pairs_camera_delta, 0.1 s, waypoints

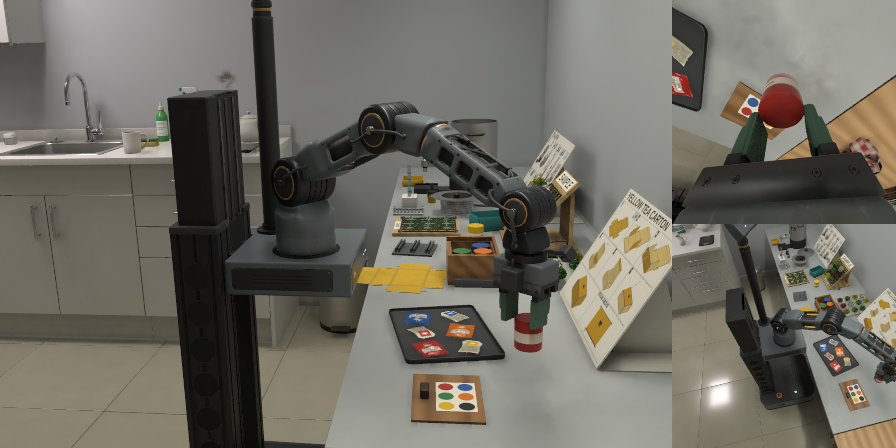R 322 158 1217, 3 97 24, 66 16 -73, 47. Base. Camera 616, -3 -97 -25

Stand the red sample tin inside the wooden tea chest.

position x=+1 y=-49 z=+113 rotation rx=-0.1 ry=+0.4 rz=+0.7 grip=-11 | base forward=+0 left=+0 turn_left=+0.0
